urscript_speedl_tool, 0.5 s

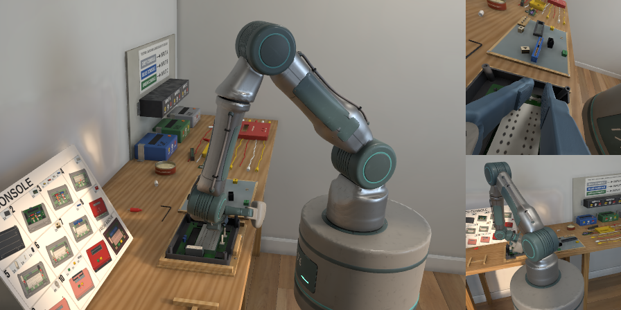R -7 632 1170, 14 60 79, 99 -1 -16, 19. Base. Camera 660, 1 35 94, 100 -4 0

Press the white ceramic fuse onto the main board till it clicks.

speedl(in_tool([0.014, 0.003, -0.011, 0.00, 0.00, 0.00]), a=5)
rq_move(188)
set_base([0.000, 0.000, 0.000])
